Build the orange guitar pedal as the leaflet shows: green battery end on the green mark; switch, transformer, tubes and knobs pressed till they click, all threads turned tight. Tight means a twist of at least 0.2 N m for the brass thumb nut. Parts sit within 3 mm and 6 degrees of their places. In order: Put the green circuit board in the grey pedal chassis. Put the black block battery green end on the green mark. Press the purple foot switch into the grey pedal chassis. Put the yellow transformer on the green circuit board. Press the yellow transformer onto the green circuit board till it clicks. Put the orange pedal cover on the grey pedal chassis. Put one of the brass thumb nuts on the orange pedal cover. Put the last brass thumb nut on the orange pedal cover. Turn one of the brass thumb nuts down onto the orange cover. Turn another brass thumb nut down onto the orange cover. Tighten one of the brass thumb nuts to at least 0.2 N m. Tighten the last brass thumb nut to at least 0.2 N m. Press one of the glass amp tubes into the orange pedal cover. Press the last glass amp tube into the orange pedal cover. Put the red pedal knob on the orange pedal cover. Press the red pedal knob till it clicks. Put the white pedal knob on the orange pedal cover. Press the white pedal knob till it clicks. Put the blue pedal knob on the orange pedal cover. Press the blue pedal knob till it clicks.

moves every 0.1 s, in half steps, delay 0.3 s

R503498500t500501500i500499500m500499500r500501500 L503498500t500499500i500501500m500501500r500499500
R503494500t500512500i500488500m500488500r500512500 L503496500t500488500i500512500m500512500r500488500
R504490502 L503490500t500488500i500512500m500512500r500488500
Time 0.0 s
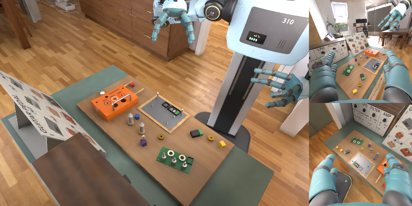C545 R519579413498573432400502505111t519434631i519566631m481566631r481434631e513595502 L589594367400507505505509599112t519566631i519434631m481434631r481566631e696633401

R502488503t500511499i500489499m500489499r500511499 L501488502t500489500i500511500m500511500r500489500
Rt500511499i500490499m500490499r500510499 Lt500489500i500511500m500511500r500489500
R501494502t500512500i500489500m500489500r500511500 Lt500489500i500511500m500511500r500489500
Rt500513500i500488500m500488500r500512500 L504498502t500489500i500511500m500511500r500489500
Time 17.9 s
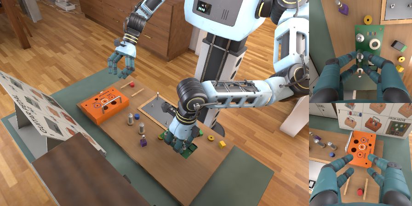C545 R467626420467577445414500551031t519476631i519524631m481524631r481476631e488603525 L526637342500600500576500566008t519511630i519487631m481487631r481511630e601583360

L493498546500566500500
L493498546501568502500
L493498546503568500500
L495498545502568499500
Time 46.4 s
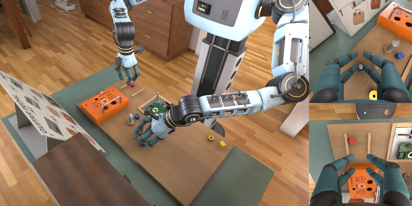C545 R476637427501600500572500431026t519479631i519521631m481521631r481479631e463581502 L494647355431573504506500600010t519513631i519487631m481487631r481513632e607594366

R503500500500502500500t500505500i500495500m500495500r500505500 Lr500498500
R513498495503512498500
R529498485507528492500t500505500i500495500m500495500r500505500
R547496473510550484500t500505500i500495500m500495500r500505500 Lm500502499
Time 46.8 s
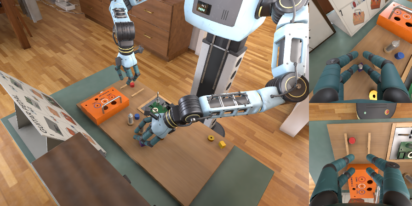C545 R476637427501600500572500431026t519479631i519521631m481521631r481479631e463581502 L494647355431573504506500600009t519512631i519487631m481487631r481513631e607594366

R564494465516570478500t500505500i500495500m500495500r500505500e514522443 L503500500
R575494459516582472500t500505500i500495500m500495500r500505500e516526446
R579494456514590469500t500505500i500495500m500495500r500505500e519528457
R579494456508592465500t500505500i500495500m500495500r500505500 Lr500498499
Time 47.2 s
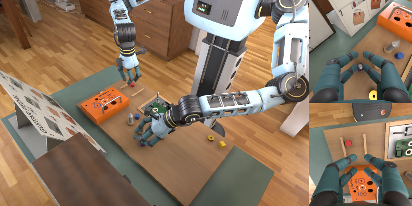C545 R480637425505600503562499422014t519485631i519515631m481516631r481484631e464582499 L494647355431573504506500600009t519512631i519487631m481487631r481513631e607594366

R578494457504594463500t500505500i500495500m500495500r500505500
R575494459499594463500t500504500i500495500m500495500r500505500 Lm500502500
R573494460494594464500t500503498i500495498m500495498r500505498 L501498502
R573496463489594463500t500514493i500480489m500480489r500520489
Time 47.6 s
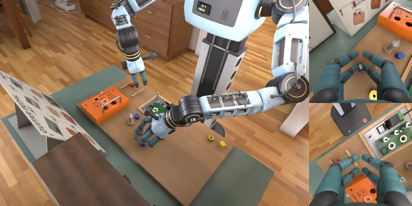C545 R490636419520598505526500403003t519491631i519510631m481511631r481489631e467587491 L494647355431573504506500600009t519512631i519487631m481487631r481513631e607594366

R574496465486594465500t500511495i500484492m500484492r500516492
R573496466480594468500t500504499i500495498m500495498r500505498
R572498469475594471500t500503499i500496498m500496498r500503498
R572500472472594474500t500503499m500496498
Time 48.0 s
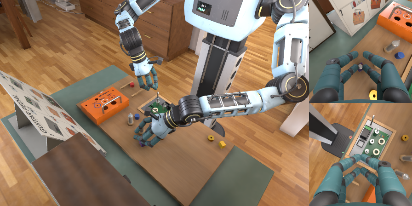C545 R504635411539591487468500405000t519495631i519506631m481506631r481494631e471593493 L494647355431573504506500600009t519512631i519487631m481487631r481512631e607594366

R573502473469592476500m500496498r500504498
R573512476467586480500t500502499 Lm500502499
R567522478467578487500i500495498
R550534486474558493500
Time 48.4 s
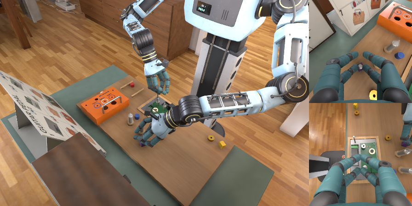C545 R516636405538581457425500434000t519495631i519507631m481506631r481493631e477600502 L494647355431573504506500600009t519512631i519487631m481487631r481513631e607594366

R531540494482536496500
R514534499m500497498
hold
Ri500496498
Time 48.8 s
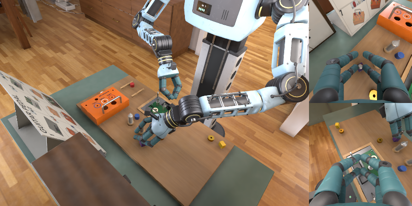C545 R526639400521570432404501472000t519494631i519507631m481506631r481493630e491610510 L494647355431573504506500600009t519512631i519487631m481487631r481513631e607594366

hold
Rr500503499
hold
hold
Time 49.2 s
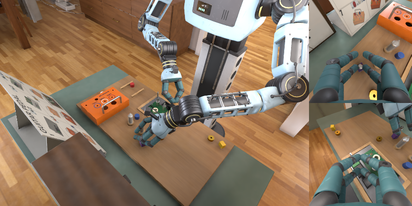C545 R527643400516567427402501479000t519494631i519507631m481507630r481494630e496612513 L494647355431573504506500600009t519512631i519487631m481487631r481513631e607594366

R492502509
R481506515
R474508523 Lm500503499r500498499
R474510525
R480514520
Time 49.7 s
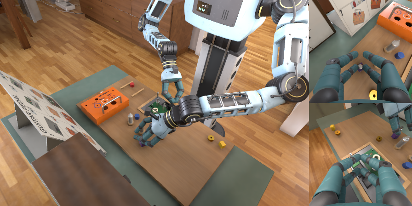C545 R527643400516567427402500479000t519495631i519507631m481507630r481493631e496612513 L494647355431573504506500600009t519512631i519487631m481487631r481513631e607594366

R487514515
R493514508
R498510504t500502498
hold
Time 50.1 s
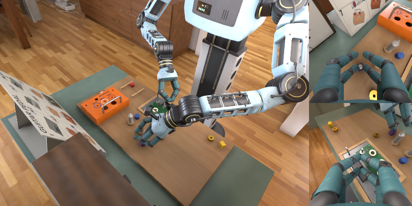C545 R523644403516567427402500479000t519495631i519507631m481507630r481493631e494610517 L494647355431573504506500600009t519512631i519487631m481488631r481513631e607594366

hold
Rt500502499i500497498 Lm500502499
R501500502
hold
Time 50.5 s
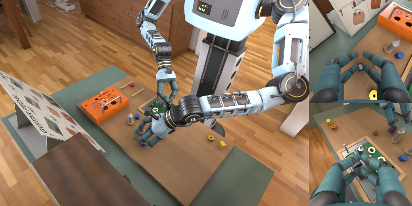C545 R522647404516567427402500479000t519494630i519507631m481507630r481493631e493609518 L494647355431573504506500600009t519512631i519487631m481488631r481513631e607594366

hold
R503500498
R506500495
R509500493
R511498491m500496499
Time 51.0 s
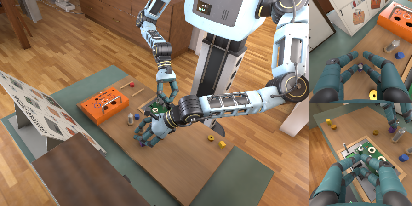C545 R522647404516567427402500479000t519494630i519507630m481507630r481493631e494610518 L494647355431573504506500600009t519512631i519487631m481488631r481513631e607594366

R511498491
R511500491
R512500493
R512502493r500504498
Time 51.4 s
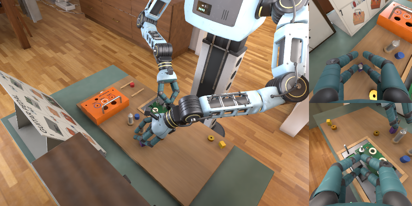C545 R523647403516567427402500479000t519494630i519507630m481507630r481493631e494610517 L494647355431573504506500600009t519512631i519487631m481488631r481513631e607594366

R511504494
R508506497
hold
R503502500 Lm500502500r500497499
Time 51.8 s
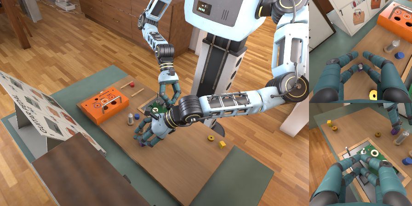C545 R525647401516567427402500479000t519494630i519507630m481506631r481493631e496611515 L494647355431573504506500600009t519512631i519487631m481488631r481513631e607594366

Rr500503499
hold
R501500502m500497498
hold
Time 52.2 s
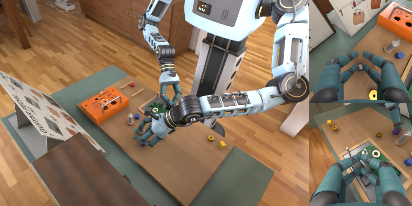C545 R526648401516567427402500479000t519494630i519507630m481507631r481494630e497612515 L494647355431573504506500600009t519512631i519487631m481487631r481513631e607594366

Rr500502499
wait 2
Lm500503499
R500494500 L501494502r500497500
R498472501 L501474502
R489446506501498502500 L504450505
R460428524504490502500 L508420517500498500500
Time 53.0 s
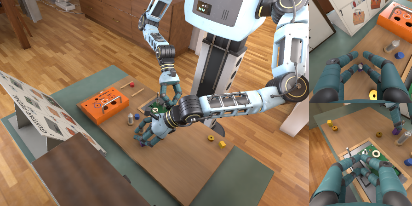C545 R526648401516567427402500479000t519494630i519507630m481507630r481494630e497612515 L494647355431573504506500600009t519512631i519487631m481487631r481512631e607594366

R425424544507480502500 L517404538500494500500
R391442562510470503500 L531414572500486500500m500503498
R370462574511462501500 L547436605499480498500r500498498
R358476581512460503500 L560462628500474500500
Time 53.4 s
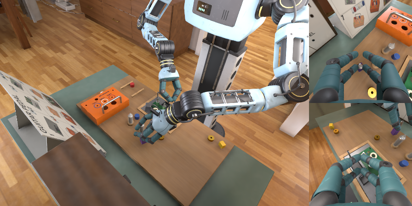C545 R524641402516567428403500478000t519494630i519507630m481507630r481494630e494611515 L495640356431572504506500600009t519512631i519487631m481487631r481512632e608592365

R353480582511460504500 L567480641500472500500m500502499e538534529
R361482576509464505500r500503499 L568492645500472500500e527542537
R375484567508468504500 L568498645500472500500e517550548
R401486552505474503500 L568510645500472500500e508560559
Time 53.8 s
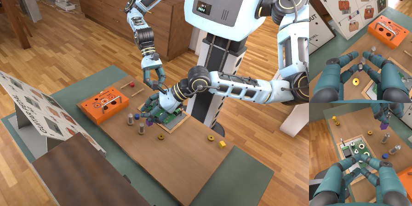C545 R505635412528572437408500460000t519494630i519507630m481507630r481493630e477594523 L501629369432573497497501600009t519512631i519488631m481488631r481513631e615593365

R428490538504480502500 L565524635501472502500e505562568
R459494525 L553546606501478502500e509552564
L537562573501484502500m500502500r500497500e514540553
R494498505 L522566541e513524536
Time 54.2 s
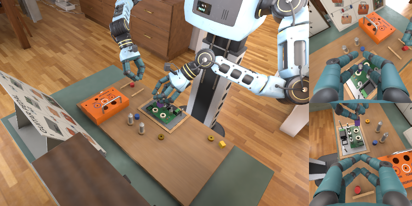C545 R485633424537576446417500444000t519494630i519507630m481507630r481493630e471581529 L511629392433573487482501598009t519512631i519488631m481488631r481513631e619600372

Ri500496499 L512556521
L506536508
hold
Lm500503499r500498499
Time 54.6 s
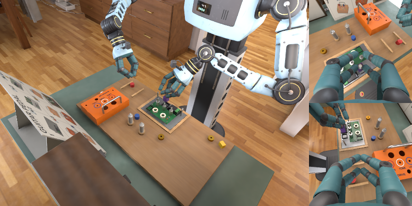C545 R480632427539576449420500440000t519494630i519507630m481507630r481493630e470579530 L517637406434573480472501596009t519512631i519488631m481487631r481512631e620607381

L503502500
Rm500496499
hold
hold
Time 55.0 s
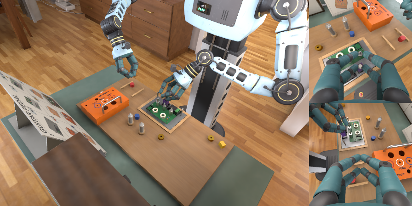C545 R479632427539577449420501440000t519494630i519507630m481507630r481493630e470579529 L518642407434573480471501596009t519512631i519488631m481487631r481512631e621608382

hold
hold
hold
R504498499 Lm500503499r500498499
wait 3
Lr500498499
L501500502500498500500m500503499
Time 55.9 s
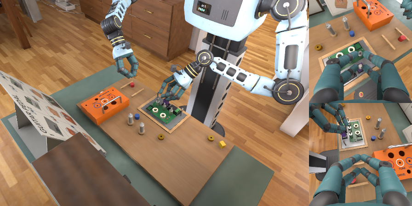C545 R480632426539577449420501440000t519494630i519507630m481506630r481493630e470579529 L518642407434573480471501596009t519512631i519488631m481487631r481512631e621608382

L501502502498496501500
L501504502
L503508500
Ri500497499 L503512500
L503514500
hold
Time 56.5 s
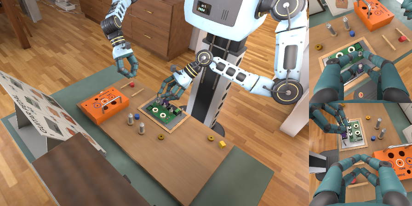C545 R480632426539577449420501440000t519494630i519507630m481506630r481493630e470579529 L518642407434573479470501595009t519512631i519488631m481488631r481513631e621609383

Rt500501499i500497498 L503506500
hold
hold
Ri500497499 Lr500498500
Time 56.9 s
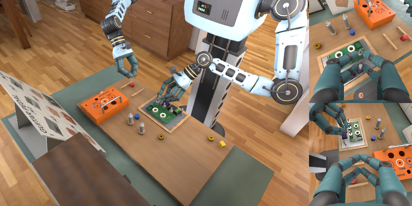C545 R480632426539577449420501440000t519494630i519507631m481506630r481493630e470579529 L518644407435572478470501595009t519512631i519488631m481488631r481513631e622609383

Rt500502500
hold
hold
L500504500
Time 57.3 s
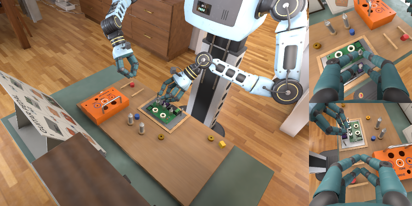C545 R480632426539577449420501440000t519494630i519507630m481506630r481493630e470579529 L518645407435572478470501595009t519512631i519488631m481488631r481513631e622609383

L500510500
L500514500
Rt500502499 L503516500
L503516500m500502499r500498499
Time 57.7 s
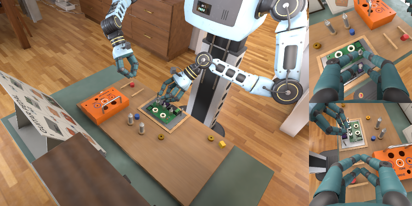C545 R480632426539577449420501440000t519494630i519507630m481506630r481493630e470579529 L518645407435572478470501595009t519512631i519488631m481488631r481513631e622609383

L503516500
L502516499
hold
L502508499
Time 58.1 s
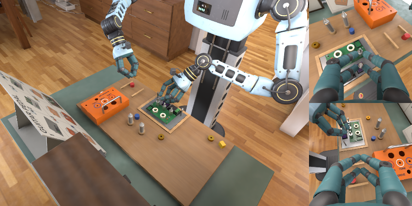C545 R480632427539577449420500440000t519494630i519507630m481506630r481493630e470579529 L518646407434572478470501595009t519512631i519488631m481488631r481512631e622609384

L502504499
Ri500496499 L500500500
L500496500r500500501
Lm500504500
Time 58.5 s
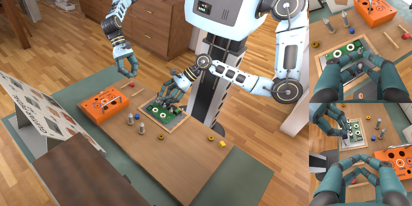C545 R480632427539577449420500440000t519494630i519507630m481506630r481493630e470579529 L518647407434572478470501595009t519512631i519488631m481487631r481511630e622609384

Lr500500501
hold
hold
Lt500508500i500492500m500494499r500508500
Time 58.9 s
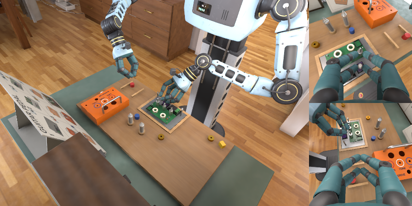C545 R480632426539577449420500440000t519494630i519507631m481506630r481493630e470579529 L518646407435573478470501595009t519512631i519488631m481488631r481512631e622609384

Lm500493499r500510500
Lm500492499r500511500
Lm500496500r500504500
R503500500 Lr500500499
Lr500498500
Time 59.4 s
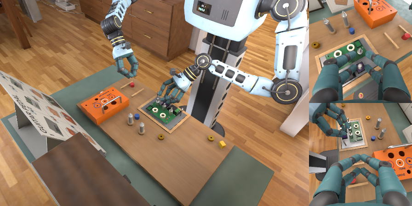C545 R480632426539577449420501440000t519494630i519507631m481506630r481493630e470579529 L518646407435573478470501595022t519519631i519482631m481483631r481519631e622609384

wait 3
Le510510523
Le522524551
Le532532579
Le534534595
